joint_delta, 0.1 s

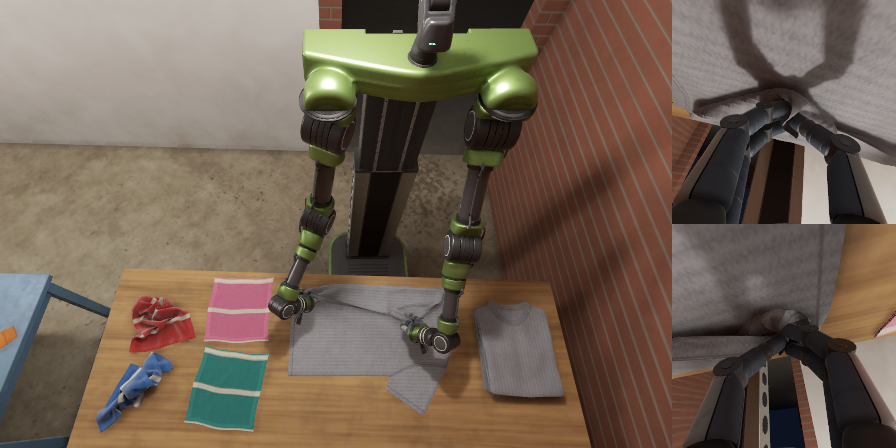R joints 27 8 59 28 -101 80, 340 -327 818, -46 0 -89, -15 -98 8, 0, tips 0 -6 144, 12 8 146, -12 7 145. L joints -5 30 24 43 -77 98, 447 106 821, -53 0 -85, 15 -98 -9, 0, tips 0 11 144, 12 -2 146, -12 -2 145. Torso joints 814. Base. Camera 752 -212 2293, -46 1 -89, 1 100 0

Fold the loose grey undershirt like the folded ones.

R500501499500501500500t500525485i500481491m500482491 L499507486501506496501t500475486i500519489m500518490
